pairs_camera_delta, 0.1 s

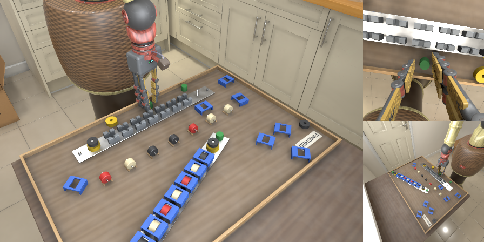R -101 -67 911, 1 74 68, -66 52 -55, 34. Base. Camera 599, -2 -74 -67

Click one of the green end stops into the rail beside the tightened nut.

position x=+0 y=+1 z=+1 rotation rx=-0.1 ry=+0.0 rz=-0.1 grip=-34 | base forward=+0 left=+0 turn_left=+0.0
